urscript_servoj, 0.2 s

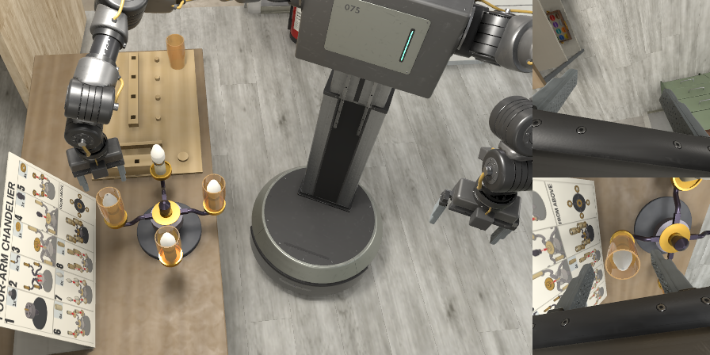R joints 106 44 -124 68 -72 19 73, 591 -482 271, 1 0 -100, -65 76 0, 75. L joints 133 34 -123 105 -75 31 155, 506 292 444, 0 0 -100, 0 100 0, 110. Torso joints 900. Base. Camera 1109 33 1369, -52 -13 -85, -34 94 6
servoj([1.8453, 0.7620, -2.1620, 1.1862, -1.2641, 0.3292, 1.2749]) # right
rq_move(81) # right
servoj([2.3143, 0.6007, -2.1426, 1.8365, -1.3099, 0.5458, 2.7030]) # left
rq_move(0) # left
set_torso([0.900])
set_base([0.000, 0.000, 0.0000])

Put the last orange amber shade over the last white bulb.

servoj([1.8620, 0.9095, -2.1552, 1.3368, -1.2653, 0.2552, 1.2720]) # right
servoj([2.3136, 0.5970, -2.1418, 1.8345, -1.3099, 0.5464, 2.7046]) # left
set_base([0.000, 0.000, 0.0001])
